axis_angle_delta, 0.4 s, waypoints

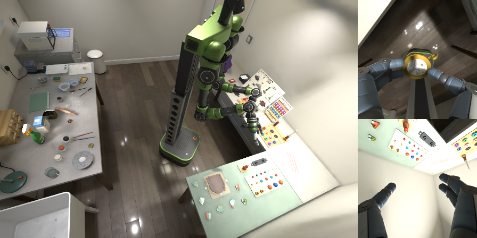R 567 -238 473, 71 0 -71, 0 100 0, 90, tips 0 -54 145, 12 53 147, -12 53 147. L 459 82 304, 0 0 -100, 0 -100 0, 41, tips 0 27 127, 12 -31 132, -12 -31 132. Base. Camera 198 -1019 1342, -17 58 -80, 89 44 14

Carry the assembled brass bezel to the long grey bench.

right position: 0.0 0.0 0.0; gripper: 9.0; thumb: 0.0 0.0 0.0; index: 0.0 0.0 0.0; middle: 0.0 0.0 0.0
left position: 0.0 0.0 0.0; gripper: 2.7; thumb: 0.0 -1.7 -0.8; index: 0.0 1.6 -0.6; middle: 0.0 1.7 -0.8
base: 1.7 0.7 -1.9
